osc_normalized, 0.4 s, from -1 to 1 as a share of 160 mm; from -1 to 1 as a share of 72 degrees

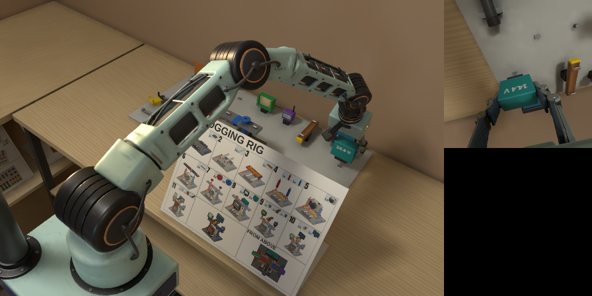R 765 -171 90, 38 -1 -92, 0 100 -1, 69. Base. Camera -197 -388 912, 60 41 -69, 61 -79 5

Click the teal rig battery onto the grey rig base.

[-0.100, 0.340, 0.333, 0.000, 0.000, 0.000, 0.14, 0.000, 0.000, 0.000]
